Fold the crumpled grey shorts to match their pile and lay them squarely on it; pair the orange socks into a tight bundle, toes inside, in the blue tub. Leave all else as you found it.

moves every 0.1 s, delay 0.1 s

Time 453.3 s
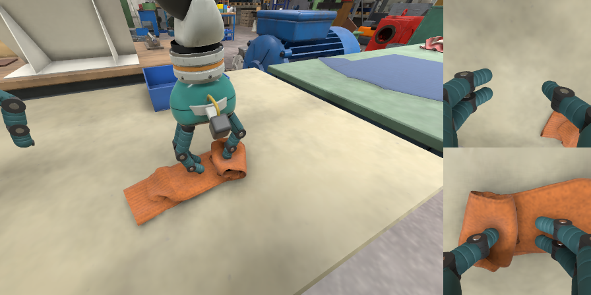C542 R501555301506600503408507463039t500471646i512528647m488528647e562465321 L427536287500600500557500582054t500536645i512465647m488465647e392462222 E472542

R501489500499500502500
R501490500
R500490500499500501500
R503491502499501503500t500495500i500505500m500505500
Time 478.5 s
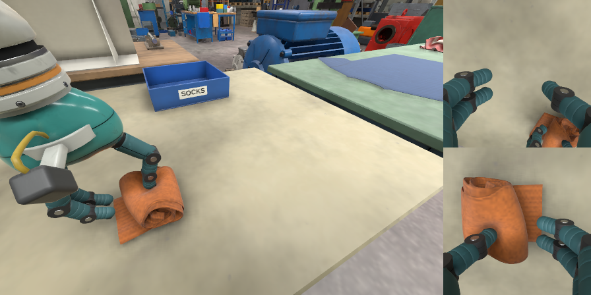C542 R471553281509599506418511444043t500469645i512529647m488529647e526463310 L427536287500600500557500582054t500536645i512465647m488465647e392462222 E472542

R501490501499500502500
R502487501498500503500t500499500
R502487501498500503500e509489504
R501487501498500503500t500499499
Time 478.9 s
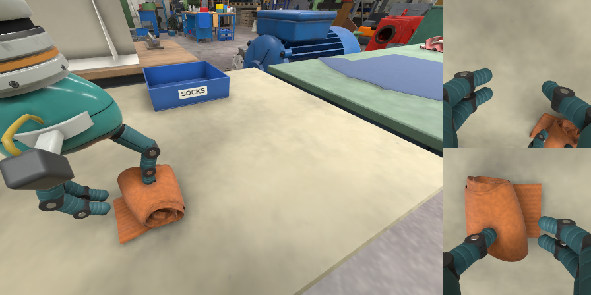C542 R472549281506600504417507444046t500468646i512531647m488531647e529461312 L427536287500600500557500582054t500536645i512465647m488465647e392462222 E472542

R501487501t500497499i500503500m500503500
R504491503498500503500t500489500i500512500m500512500
R507495504497500504500t500486500i500514500m500514500
R509498505497501504500t500489500
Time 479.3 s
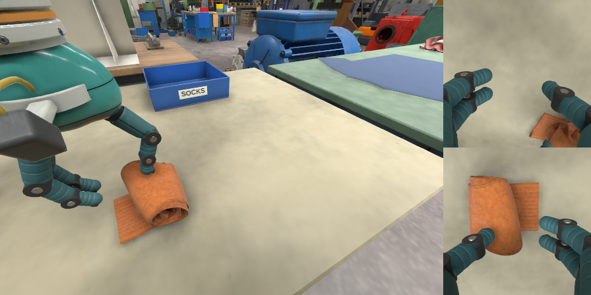C542 R472544282502600502417502444052t500464646i512534647m488534647e533458313 L427536287500600500557500582054t500536645i512465647m488465647e392462223 E472542

R509497505498501504500
R508497505498501504500
R508497505497501504500
R508498506497501504500
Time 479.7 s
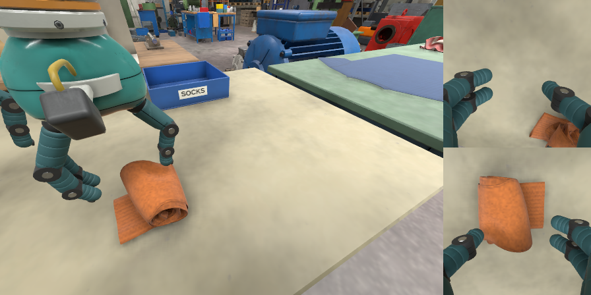C542 R476543284496600498417495445074t500454646i512545647m488545647e541457316 L427536287500600500557500582054t500536645i512465647m488465647e392462222 E472542

R508497506498501503500
R508497505498501503500
R507498504498501504500
R505499503
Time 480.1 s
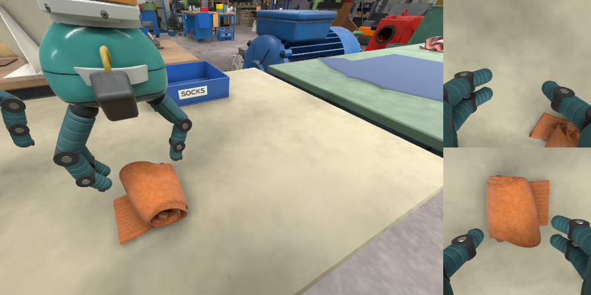C542 R479541286490599494416489447074t500454646i512545647m488545647e549458319 L427536287500600500557500582054t500536645i512465647m488465647e392462222 E472542

R502499501499500501500
hold
hold
hold
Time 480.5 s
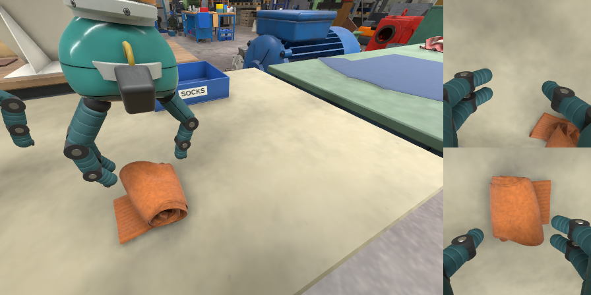C542 R480541286488599493416486447074t500454646i512545647m488545647e552458319 L427536287500600500557500582054t500536645i512465647m488465647e392462222 E472542

hold
R496503497503500495500t500502500i500498500m500498500
R491506493506499490500t500505500i500495500m500495500
R488507490508499488500
R489506490508499488500t500505500i500495500m500495500
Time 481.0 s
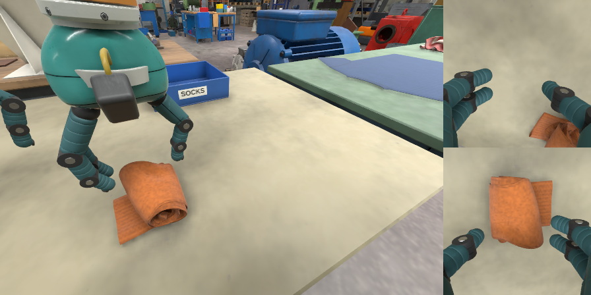C542 R479542285495600497416494446071t500455646i512544647m488544647e545458318 L427536287500600500557500582054t500536645i512465647m488465647e392462222 E472542

R490506491507499488500t500505500i500495500m500495500
R490507491507499488500t500501500i500499500m500499500
R490507490508499488500t500509499i500493499m500493499
R489507491508499488500t500502500i500498500m500498500e462502476
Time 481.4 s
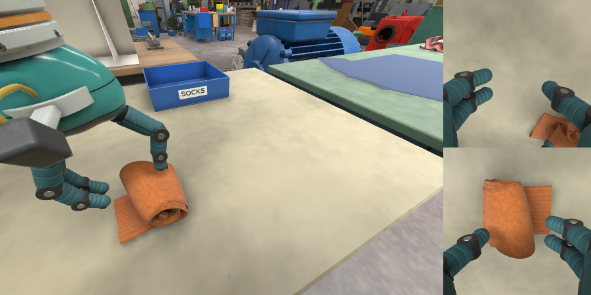C542 R475545282513599508417515446060t500461646i512539647m488538647e528458311 L427536287500600500557500582054t500536645i512465647m488465647e392462222 E472542

R489508491507499488500t500509499i500493499m500493499e463504474
R490507492507499489500t500498500i500501500m500501500
R495508495505500493500i500501500m500501500
R498508498
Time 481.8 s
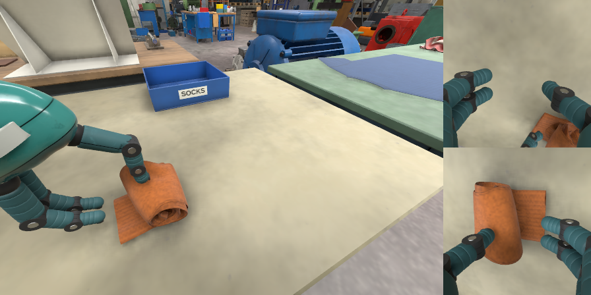C542 R471548278529594519423535447050t500467645i512534646m488534646e512460300 L427536287500600500557500582054t500536645i512465647m488465647e392462223 E472542

R500509500
R500509500
R500509500
R500509500
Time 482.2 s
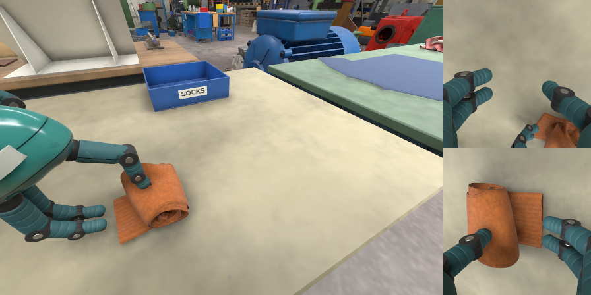C542 R470552278531593521423538448055t500463645i512536646m488536646e510463298 L427536287500600500557500582054t500536645i512465647m488465647e392462222 E472542

R500509500
R500509500
hold
hold
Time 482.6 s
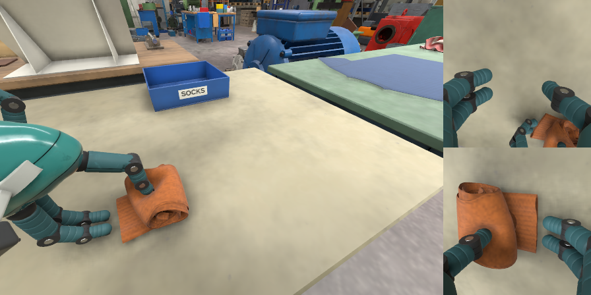C542 R470555278531593521423538448056t500463645i512536646m488536646e510465297 L427536287500600500557500582054t500536645i512465647m488465647e392462222 E472542

Rt500500501
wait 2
R501501501501500499500t500505499i500496500m500496500
R502501501501500498500t500504499i500497500m500497500
R502500501502500497500t500507499i500495500m500495500
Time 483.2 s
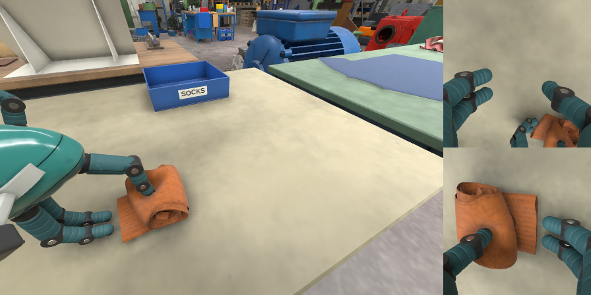C542 R470556278532592522424539448052t500465645i512535646m488534646e509466297 L427536287500600500557500582054t500536645i512465647m488465647e392462222 E472542

R502500501502500497500t500515497i500489498m500489498
R502501501502500497500t500524493i500482496m500482496
R502501501502500497500t500499500i500500501m500500501
R502500501502500497500t500506500i500494500m500494500
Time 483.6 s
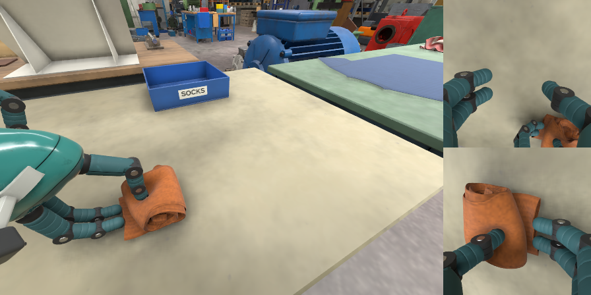C542 R472556279536590525425544450022t500482641i512522644m488522644e508466296 L427536287500600500557500582054t500536645i512465647m488465647e392462223 E472542

R501500501502500498500t500507499i500493499m500493499
R502500502502500497500t500508499i500492498m500492498
R502501502502500497500t500494503i500503501m500503501
R502501501501500497500t500488504
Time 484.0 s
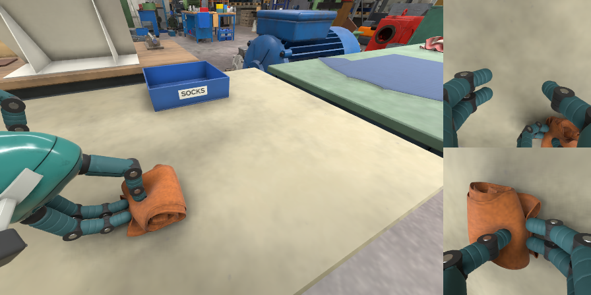C542 R472555279540587527427549451015t500485642i512517644m488517644e506467294 L427536287500600500557500582054t500536645i512465647m488465647e392462223 E472542

R502501501501500497500t500490504i500504502m500504502
R502500501502500498500t500494502
R502500501502500498500t500505499i500498500m500497500
R501500501501500498500t500516494i500491497m500491497
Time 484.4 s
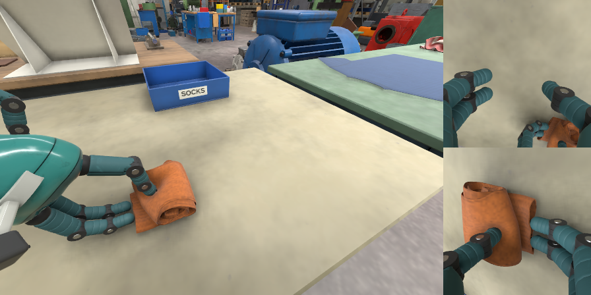C542 R473556280543585529429552452031t500474646i512522646m488522646e505467293 L427536287500600500557500582054t500536645i512465647m488465647e392462222 E472542

R501500501501500498500t500526489i500483494m500484494
R501500501501500498500t500529486i500479492m500479492
R501500501501500498500t500521490i500483494m500483494
R502500501501500498500t500511496i500489497m500489497
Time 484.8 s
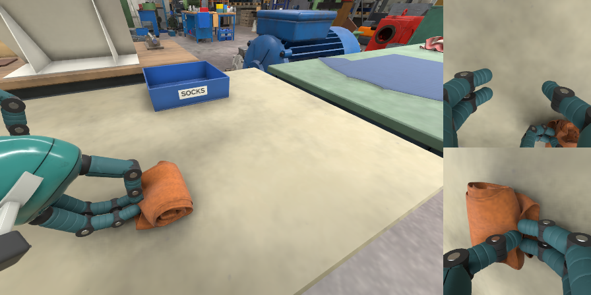C542 R474555280546583531431555453000t500497637i512508642m488509642e504468291 L427536287500600500557500582054t500536645i512465647m488465647e392462222 E472542

R502500501502500498500t500506499i500493499m500492498
Rt500500502i500500501m500495499
Rt500497504i500503503m500497500
Rt500495504i500504502m500498500
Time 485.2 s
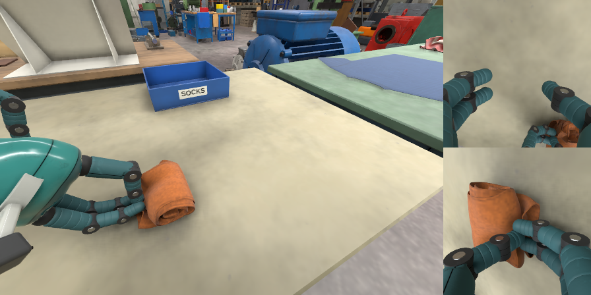C542 R474555281548582532432557454000t500499639i512504642m488509644e504468291 L427536287500600500557500582054t500536645i512465647m488465647e392462222 E472542

Rt500495503i500504502m500499500
Rt500492503i500505502m500502501
Rt500490503i500507502m500505502
Rt500490503i500507502m500506502
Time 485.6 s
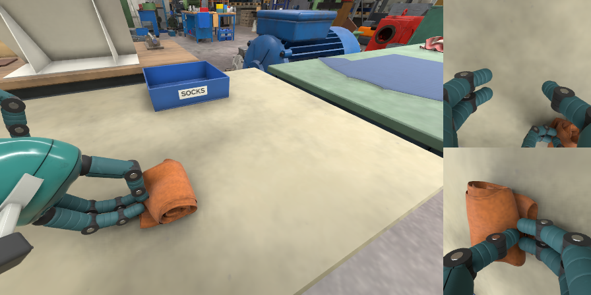C542 R474555281548582532432557454000t500492643i512509645m488509645e504468291 L427536287500600500557500582054t500536645i512465647m488465647e392462222 E472542

hold
hold
Rt500502500i500499500m500499500
Rt500508497i500493498m500493498
Rt500501500i500499500m500499500
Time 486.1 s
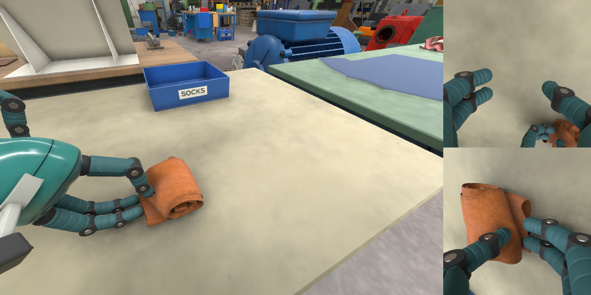C542 R474555281548582532432557454012t500485645i512515646m488514646e504468291 L427536287500600500557500582054t500536645i512465647m488465647e392462222 E472542

Rt500504499i500496499m500496499
Rt500498502i500500501m500501501
Rt500503499i500497499m500498499
Rt500499501i500501501m500501501
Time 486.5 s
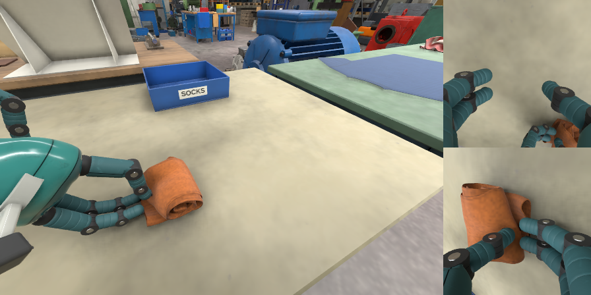C542 R474555281548582532432557454002t500490644i512510646m488510646e504468291 L427536287500600500557500582054t500536645i512465647m488465647e392462222 E472542

Rt500504498i500497499m500497499
Rt500500501i500500501m500500501
Rt500504499i500497499m500497499
Rt500499502i500501501m500501501
Rt500504499i500496499m500496499
Rt500500501i500499501m500499501
Rt500503501i500497501m500497501
Rt500502501i500497501m500497501
Rt500504500i500496500m500496500
Rt500505500i500495500m500495500
Rt500505500i500495500m500495500
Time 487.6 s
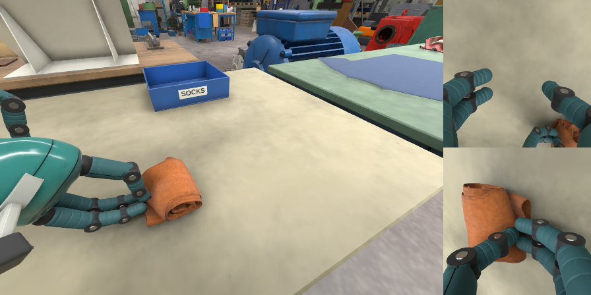C542 R474555281548582532432557454000t500494645i512505647m488505647e504468291 L427536287500600500557500582054t500536645i512465647m488465647e392462222 E472542

Rt500508496i500493497m500494497
Rt500520488i500483491m500484491
Rt500530480i500475486m500476486
Rt500529480i500475486m500476486
Ri500477486
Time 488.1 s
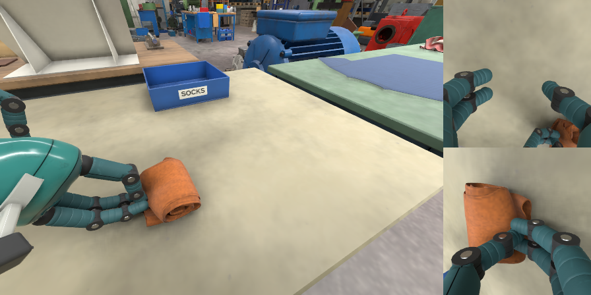C542 R474555281548582532432557454000t500501643i512499645m488500645e504468291 L427536287500600500557500582054t500536645i512465647m488465647e392462222 E472542

Rt500523483i500481488m500480488
hold
hold
hold
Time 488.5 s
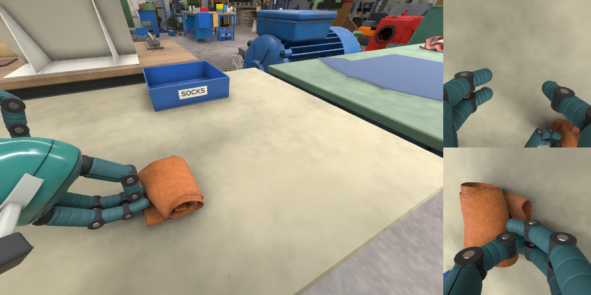C542 R474555281548582532432557454000t500503643i512497644m488497644e504468291 L427536287500600500557500582054t500536645i512465647m488465647e392462222 E472542

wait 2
R498495499499500502500t500522484m500482489
R497490498497500504500t500512491i500492494m500492494
R497488498497500505500t500491500i500510500m500510501
R497489498497500505500t500480502i500520502m500520502e505488506
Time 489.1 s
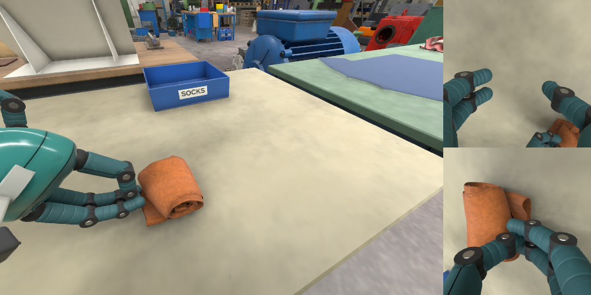C542 R473553280545584530430554453000t500502642i512498644m488498644e505466292 L427536287500600500557500582054t500536645i512465647m488465647e392462222 E472542

R496490498497500504500t500478503i500518502e505488505
R497490498497500504500t500487505i500511504m500511504
R500492499496500505500t500488503i500511502m500511502
R502492502496500505500t500487501i500514501m500514501
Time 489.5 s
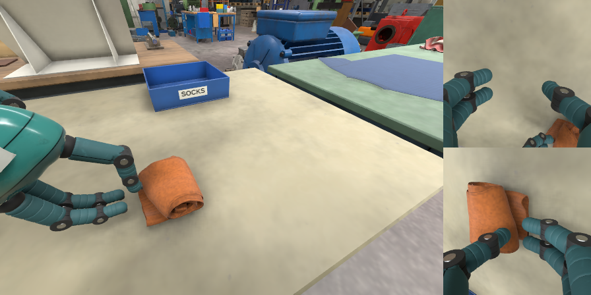C542 R472549279539588526427547451012t500484645i512514646m488514646e507462295 L427537287500600500557500582054t500536645i512465647m488465647e392462222 E472542

R503493503497500505500t500479500i500522500m500522500
R503493502497500505500t500474500i500526500m500526500
R503493502497501505500t500480500i500521500m500521500
R504494502496501505500
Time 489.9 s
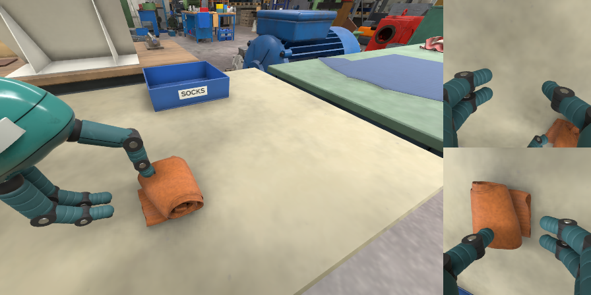C542 R473546280532592522423538448058t500461646i512537647m488537647e512459300 L427536287500600500557500582054t500536645i512465647m488465647e392462222 E472542

R504494502496500505500
R504494502497500505500
R503493503497501505500
R503493503497501505500
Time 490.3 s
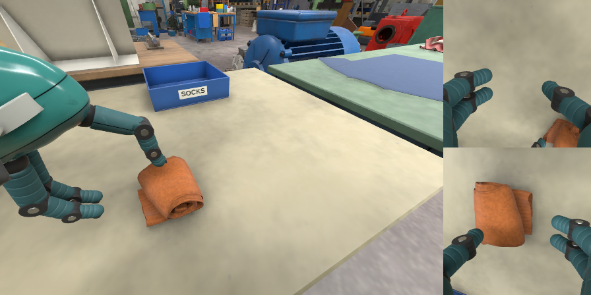C542 R475543280525595517420530447074t500454646i512545647m488545647e518456304 L427536287500600500557500582054t500536645i512465647m488465647e392462222 E472542

R504494502496500505500
R504495502496500505500t500495500i500505500m500505500
R504497503497501504500t500487500i500513500m500513500
R503499503498501503500t500484500i500517500m500517500
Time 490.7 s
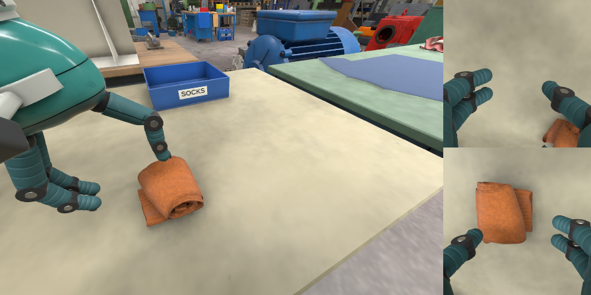C542 R476541281518598511418521446079t500451646i512548647m488548647e525455309 L427536287500600500557500582054t500536645i512465647m488465647e392462222 E472542

R503500502499500503500t500486499
R504500502499500503500
R504501503498500503500
R504501503498500503500t500499500
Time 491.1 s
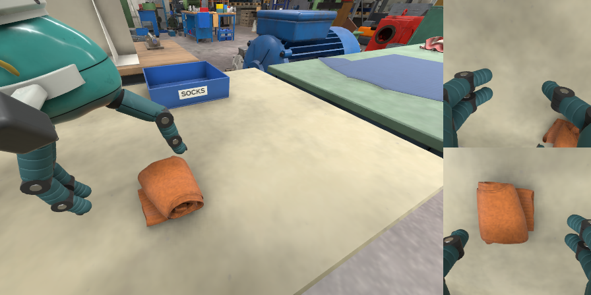C542 R477541282513599509417516446109t500436645i512563647m488563647e529455311 L427536287500600500557500582054t500536645i512465647m488465647e392462222 E472542

R504500503498500502500
R504500502498500502500
R504501502499501503500
R504501502499501503500
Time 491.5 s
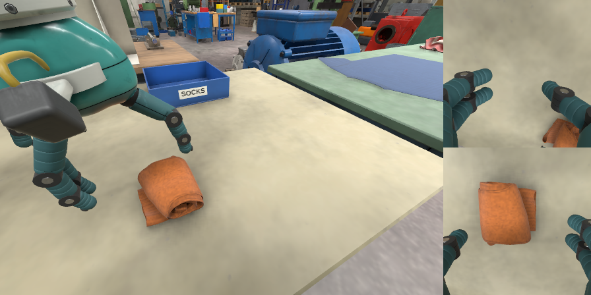C542 R479541283510599506416511446110t500435645i512563647m488563647e534455313 L427536287500600500557500582054t500536645i512465647m488465647e392462222 E472542

R504500503498500502500
R503500503498500502500e509497503
R503501503498500503500
R504500502499500503500
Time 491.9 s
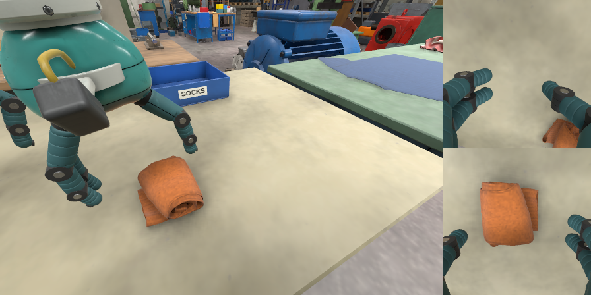C542 R480541284506600504416507447110t500435645i512563647m488563647e538455315 L427536287500600500557500582054t500536645i512465647m488465647e392462222 E472542

R504500502499500502500
R504500503498501502500
R504501502498501503500
R504501502498500503500
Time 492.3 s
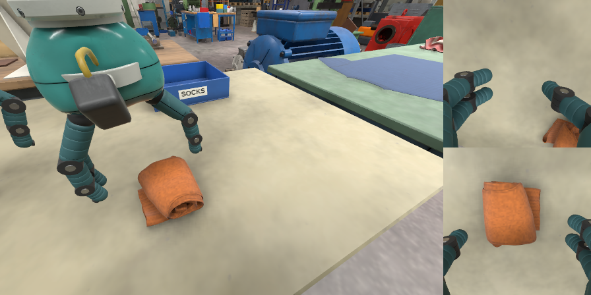C542 R482541285502600501415502447110t500435645i512563647m488563647e542455316 L427537287500600500557500582054t500536645i512465647m488465647e392462222 E472542

hold
hold
hold
hold
R501505501t500505500i500497499m500497499
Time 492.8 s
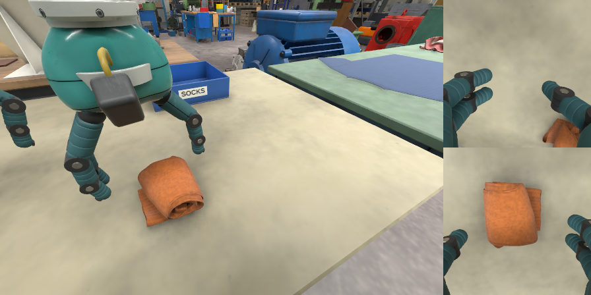C542 R483542286500600500415500447110t500435645i512563647m488563647e545455317 L427536287500600500557500582054t500536645i512465647m488465647e392462222 E472542

R501511501500500501500
R501514500t500505500i500496499m500496499
R501513500t500503501i500498501m500498501
R501512500t500512502i500491502m500491502
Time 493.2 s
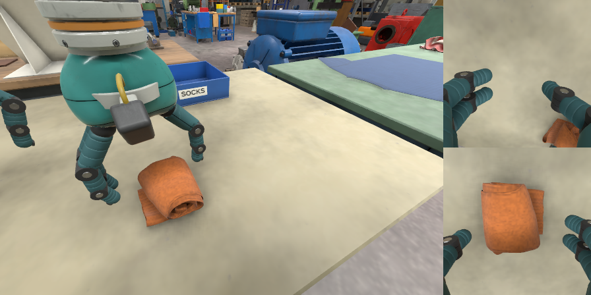C542 R483546286499600500415499447102t500440645i512559646m488559646e545458318 L427537287500600500557500582054t500536645i512465647m488465647e392462222 E472542

R501512500499500501500t500500501i500497501m500497501
R501512500t500506501i500492501m500492501
R501511501t500495499i500503499m500503499
R500511500i500504499m500504499
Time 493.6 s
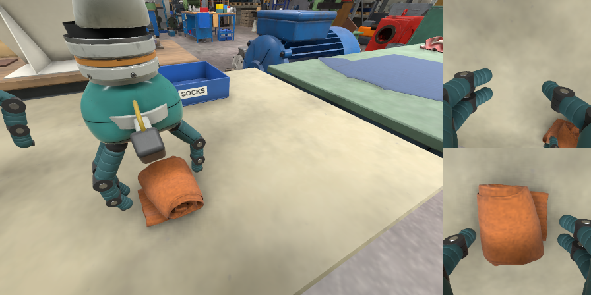C542 R484551286498600499415498447090t500445647i512553648m488553648e545461318 L427536287500600500557500582054t500536645i512465647m488465647e392462222 E472542

R500511500
R500511500t500498499
R500511500
R500511500
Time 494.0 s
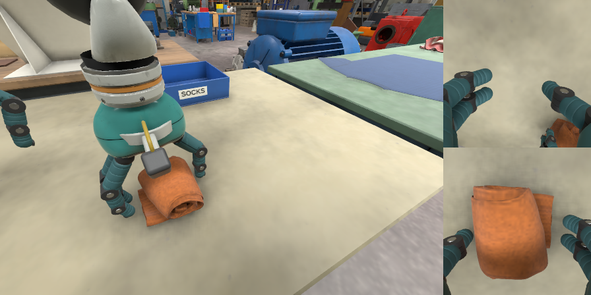C542 R484556286498600499416498446099t500441646i512558647m488558647e545465318 L427536287500600500557500582054t500536645i512465647m488465647e392462222 E472542

R500510500
R500506500
hold
hold
